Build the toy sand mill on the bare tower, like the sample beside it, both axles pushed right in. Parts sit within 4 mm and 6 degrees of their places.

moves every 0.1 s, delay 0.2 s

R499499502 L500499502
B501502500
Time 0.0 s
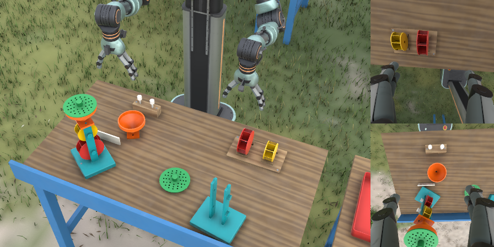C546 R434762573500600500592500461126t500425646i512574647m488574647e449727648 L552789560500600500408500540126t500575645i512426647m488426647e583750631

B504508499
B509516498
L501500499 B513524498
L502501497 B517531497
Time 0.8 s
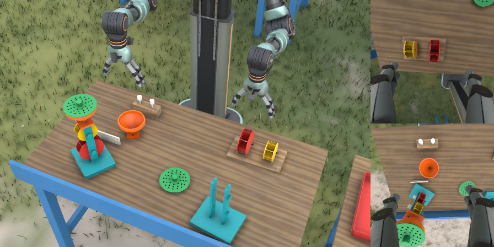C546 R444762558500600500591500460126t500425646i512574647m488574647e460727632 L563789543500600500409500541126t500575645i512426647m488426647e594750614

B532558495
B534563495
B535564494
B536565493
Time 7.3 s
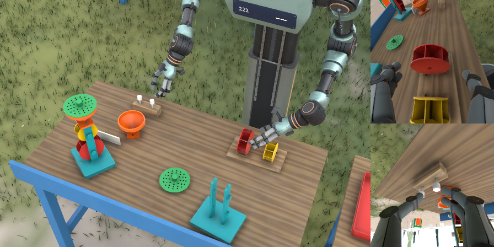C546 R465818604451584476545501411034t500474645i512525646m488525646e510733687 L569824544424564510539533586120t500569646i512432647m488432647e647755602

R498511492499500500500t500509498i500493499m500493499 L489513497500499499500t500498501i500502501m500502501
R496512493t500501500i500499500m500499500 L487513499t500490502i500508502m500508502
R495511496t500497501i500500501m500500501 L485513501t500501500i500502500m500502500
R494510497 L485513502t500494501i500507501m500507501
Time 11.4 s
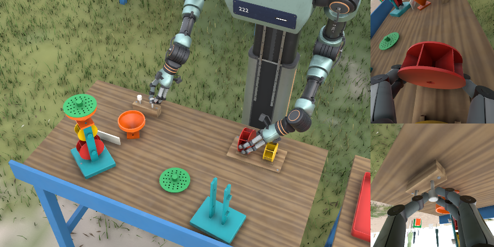C546 R462823600451584476545500411011t500486645i512514646m488514647e511739683 L558832544425565509539532586079t500549645i512453646m488452646e634758601

R504469491499501496500 L497466488500501500500
R507473480498503492500 L495463479
R511478468498505488500 L494463471500502501500
R514482460497505485500 L494463467
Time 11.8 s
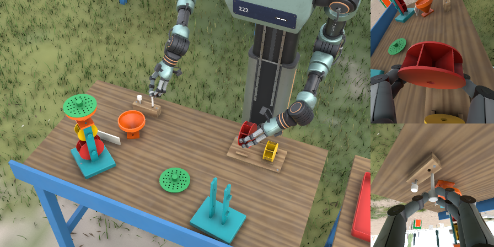C546 R464811597455586475543496410011t500486645i512514646m488514647e502734685 L557818539425565510539533586079t500549645i512453646m488452646e634758601

R516483456496505483500 L493463465500502501500
R516484456496506482500 L493462465
R516484456496506481500 L493462466499501500500
R516485457496506482500 L493462466499501500500
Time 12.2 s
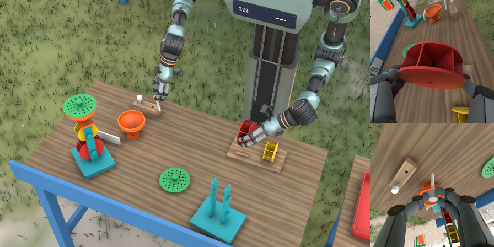C546 R470804579474593473534483407011t500486645i512514646m488514647e499745673 L554803526424564512541533585079t500549645i512453646m488452646e634762589

R516485458496505482500 L493463467500502500500
R516485458497505482500 L494463467500502501500
R516484457496506482500 L494462467
R516484457496506482500 L494462467499501501500
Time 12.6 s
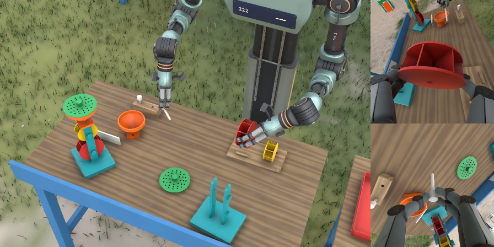C546 R476798561496595470520471407011t500486645i512514646m488514647e498756655 L550788512425565513543533584079t500549645i512453646m488451646e632765573

R516485458496506482500 L493462467499502500500
R516485459496506482500 L493462467
R516485459496506482500 L493462467500502500500
R516485459496505483500 L493462468
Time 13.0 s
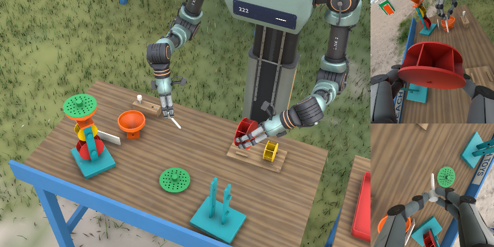C546 R483792543517592464503463407011t500486645i512513646m488514647e499761636 L547772497425565514545534583079t500549645i512453646m488451646e628763554

R516485459496505483500 L493462468499501501500
R516485458496506483500 L494462468499501501500
R516485458496506482500 L494462468
R517485458495506482500 L493461467500502500500
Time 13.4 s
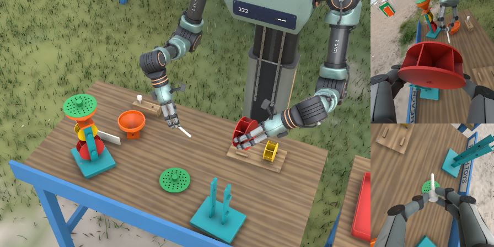C546 R490786525536583457486459410011t500486645i512513646m488514647e500762620 L544757484425564515546535582079t500549645i512453646m488451646e622758536

R516485458495506482500 L493461467499502500500
R516486459496506483500 L493462468
R516485460496506483500 L494463468499501501500
R517485460496506483500 L494462468
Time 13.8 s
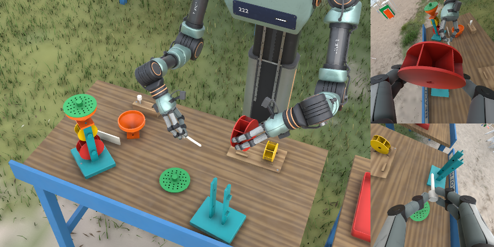C546 R496781507551569449468460414011t500486645i512513646m488514647e501761606 L541742470425564517548535580079t500549645i512453646m488451646e616747520

R516486461496506483500 L494463470499501500500
R514488467496505485500 L494469475499501500500
R509492478497503490500 L496478483500501500500
R505495489499502495500 L498487492
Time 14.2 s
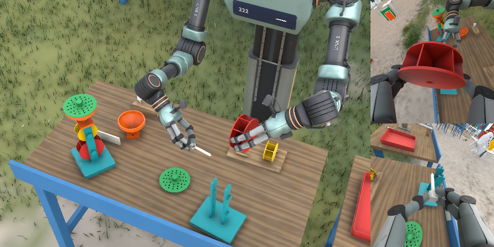C546 R503775491562552441453465419011t500486645i512513646m488514647e503758595 L538728457425564518550536579079t500549645i512453646m488451646e609733508

L499493498
R501498501
R500499502499500500500
R500499501
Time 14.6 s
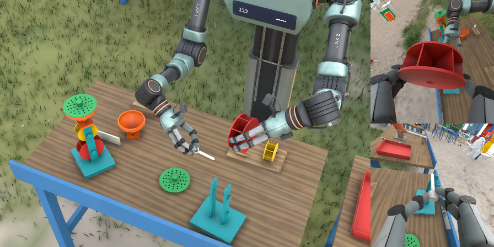C546 R504774487563549440450466420011t500486645i512513646m488514647e504757593 L537725454425564518550536579079t500549645i512453646m488451646e608730505

hold
hold
L501499502
R501498503 L501498503
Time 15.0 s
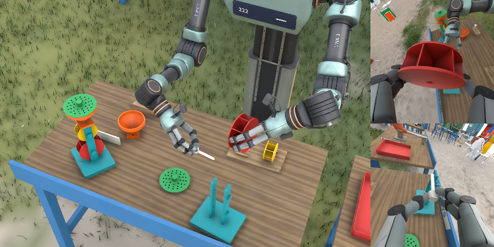C546 R504774487563549439450466421011t500486645i512513646m488514647e503757593 L537725454425564518550536579079t500549645i512453646m488451646e608730505

L501498503
hold
hold
hold
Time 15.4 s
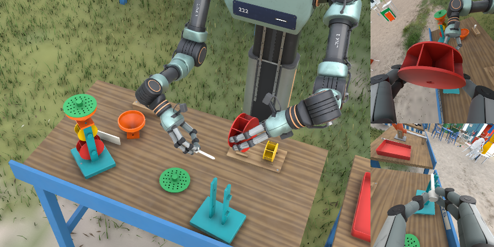C546 R504773488563549439450466421011t500486645i512513646m488514647e504757593 L537725454425564518550536579079t500549645i512453646m488451646e608730505

R500500501 L500500501
R500504501e499504498 L501504502e499504499
R500510501e499511498 L501510502e499510499
R500517501e499518498 L501516501e499517499
R500521501e499521498 L500520501e499520499
R500526501e500523499 L500526501e499523500
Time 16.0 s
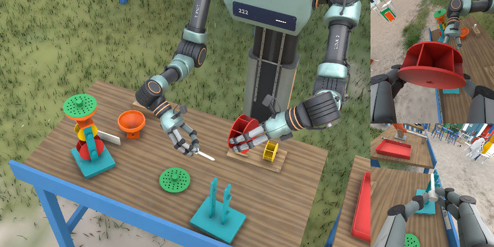C546 R504777488563549439450466421011t500486645i512513646m488514647e503761593 L538728455425564518550536579079t500549645i512453646m488451646e608734505

R500527501e500522499 L500527502e500524501
R501524502e500521499 L500523502e499522500
R501521502i500492497m500489495e500521499 L501521502e499521499
R501520502e499521498 L501520501e499520499
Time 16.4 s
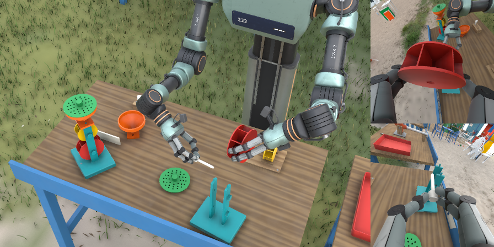C546 R504788487563549439450466421011t500486645i512513646m488514647e504771594 L537739454425564518550536579079t500549645i512453646m488451646e608745506

R500521501e499521498 L501521501e499520499
R500520501e499521498 L500520501e499520499
R500519501e499520498 L500519501e499519499
R500520501e499520498 L500520502e499520499
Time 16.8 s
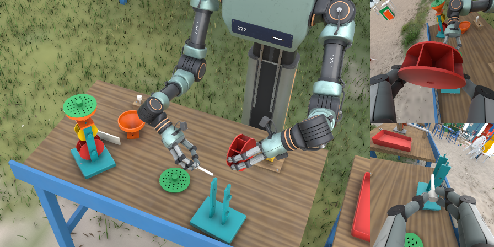C546 R504797488563549439450466421011t500486645i512513646m488514646e504780594 L538748454425564518550536579079t500549645i512453646m488451646e609753506

R500520501e499520498 L500519502e499520499
R500520501e499521498 L500520502e499520499
R500520501e499521498 L501519501e499520499
R500520501e499522498 L501520501e499521499
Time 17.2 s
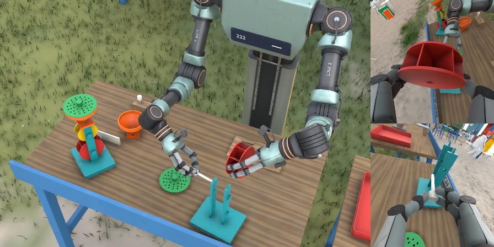C546 R504805488563549439450466421011t500486645i512513646m488514646e503789594 L537756455425564518550536579079t500549645i512453646m488451646e608762506

R501520501e500522499 L501520501e499521499
R501521501e500522499 L500522502e499521499
R501520501e500521499 L500520502e499520499
R500514501e499520498 L500514501e498517497
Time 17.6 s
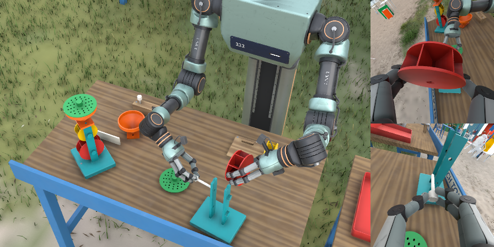C546 R504814488563549439450466421011t500486645i512513646m488514646e504798594 L538765454425564518550536579079t500549645i512453646m488451646e608771506

R500508501e499513498 L500507501e498510497
hold
hold
hold
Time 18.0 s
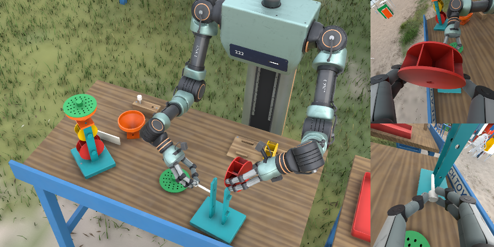C546 R504820487563549439450466421011t500486645i512513646m488514646e503804593 L537771454425564518550536579079t500549645i512453646m488451646e608776505

hold
hold
R499501499 L498501503500500501500
R498502497 L494501505500499502500
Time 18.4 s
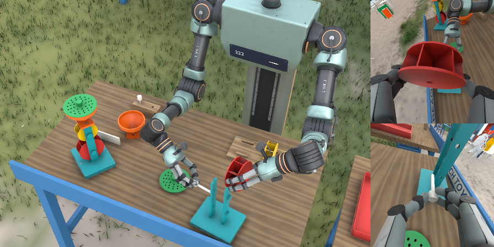C546 R504820488563549439450466421011t500486645i512513646m488514646e503804593 L537771455425564518550536579079t500549645i512453646m488451646e608776505

R497505492500500499500 L487503509499498504500
R496508488 L482505513499497506500
R495509486499500499500 L479506514499497507500
R494509487499500499500 L480505513499497506500
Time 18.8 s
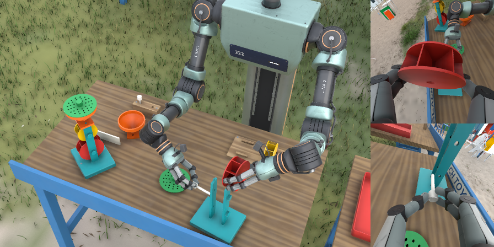C546 R503822485563548439450466420011t500486645i512513646m488514646e502802590 L534772457422561516547538580079t500549645i512453646m488451646e607781509

R495507490t500513494m500490496 L484504511499498505500
R497504495 L490503508499499503500
R500502498
hold
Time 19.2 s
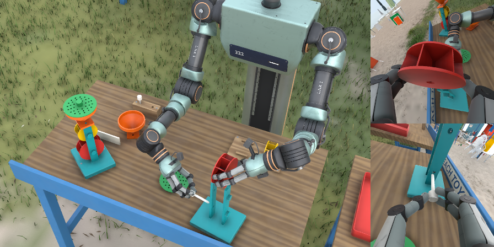C546 R501825480564547439449466421011t500486645i512513646m488514646e500799586 L526774461417555513541542581079t500549645i512453646m488451646e604785514

hold
hold
R500498501500500499500 L500501501500499501500
L500504501
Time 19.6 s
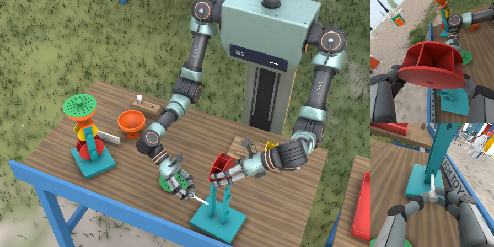C546 R501826479564547439449466421011t500486645i512513646m488514646e500799586 L525775462417554513540543581079t500549645i512453646m488451646e604786515

R501498500499499498500 L500509500
R502499499 L500514500
R502499499499500499500 L500523501
R503498499499500499500 L501530501
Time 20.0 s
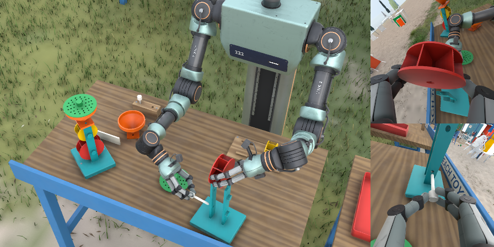C546 R501825479565545439449467421011t500486645i512513646m488514646e499799586 L525777461416554512539543581079t500549645i512453646m488451646e605787516

L501538501
R502499500 L501544501
L500548502
L500549501
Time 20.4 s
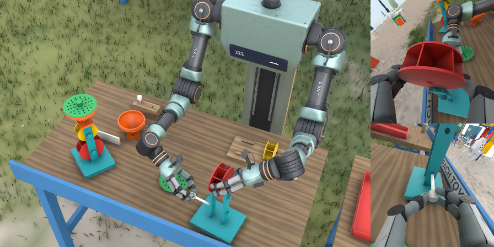C546 R502825478566544439449466421011t500486645i512513646m488514646e500799585 L525791461416554512539543581079t500549645i512453646m488451646e607792521

R501499501 L501547501
L501546501
L501547501
L500543501
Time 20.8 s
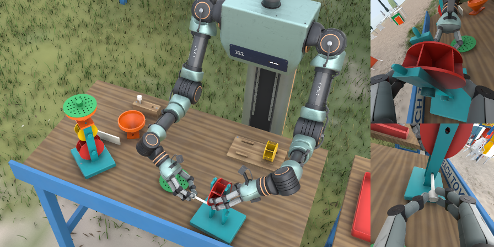C546 R502825478566544439449466421011t500486645i512513646m488514646e500799585 L525811461416554512539543581079t500549645i512453646m488451646e608796525

L500531501
L500520502
L501509501
L501502501
